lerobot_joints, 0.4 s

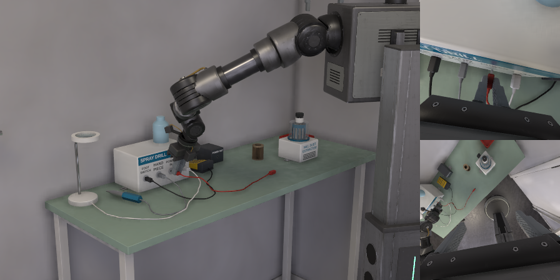R joints 156 -13 -133 82 -27 71 -158, 455 50 630, 0 0 -100, 0 -100 0, 110. L joints 12 64 -34 87 -43 -37 111, 456 586 60, 36 22 -91, 51 -86 0, 13. Torso joints 932. Camera -1563 910 758, 94 -21 -27, -22 -98 0
{"right_j1.pos": 156.4, "right_j2.pos": -13.2, "right_j3.pos": -133.0, "right_j4.pos": 81.5, "right_j5.pos": -27.5, "right_j6.pos": 71.0, "right_j7.pos": -158.5, "right_grip.pos": 100, "left_j1.pos": 12.5, "left_j2.pos": 63.6, "left_j3.pos": -34.4, "left_j4.pos": 87.3, "left_j5.pos": -42.7, "left_j6.pos": -36.6, "left_j7.pos": 110.7, "left_grip.pos": 12, "t1.pos": 932.2}

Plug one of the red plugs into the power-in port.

{"right_j1.pos": 155.9, "right_j2.pos": -13.7, "right_j3.pos": -133.5, "right_j4.pos": 80.6, "right_j5.pos": -27.4, "right_j6.pos": 71.4, "right_j7.pos": -158.7, "right_grip.pos": 100, "left_j1.pos": 15.1, "left_j2.pos": 61.9, "left_j3.pos": -34.6, "left_j4.pos": 82.7, "left_j5.pos": -41.9, "left_j6.pos": -35.8, "left_j7.pos": 107.2, "left_grip.pos": 0, "t1.pos": 932.2}
